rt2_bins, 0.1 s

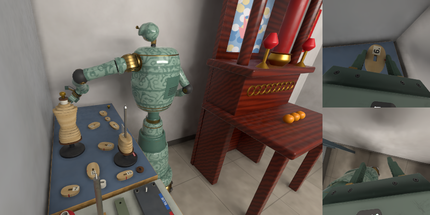R 207 -300 733, 49 0 -87, 0 -100 0, 62. L 552 455 891, 51 49 -70, 70 -72 0, 54. Base. Camera -744 1014 1485, 50 -76 -42, -81 -58 8

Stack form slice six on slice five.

0 128 128 128 128 128 128 111 125 122 137 128 128 113 138 128 128 128
